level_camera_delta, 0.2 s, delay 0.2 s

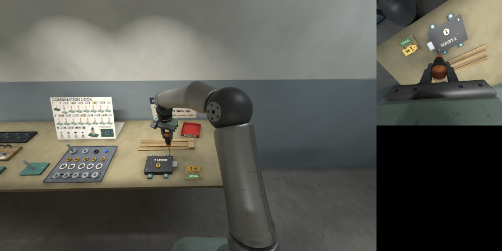R -110 536 528, 0 100 -2, -94 0 35, 31. Camera 750, 0 65 76, 100 0 0

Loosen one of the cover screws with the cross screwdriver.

R501499498500609500492
